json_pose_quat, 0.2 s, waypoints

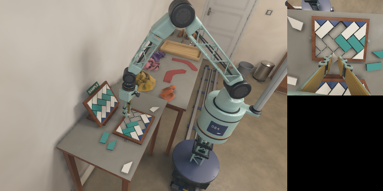R 333 -674 81, 2 -1 -100, 100 -9 2, 26. Base. Camera 1214 -274 1084, -73 -23 -65, -38 92 10
{"arm": {"position": [0.333, -0.674, 0.081], "rotation": [0.011, 0.739, 0.673, 0.005], "gripper": 0.026}, "base": [0.000, 0.000, 0.000]}

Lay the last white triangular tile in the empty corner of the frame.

{"arm": {"position": [0.274, -0.659, 0.071], "rotation": [0.000, 0.719, 0.695, 0.001], "gripper": 0.020}}
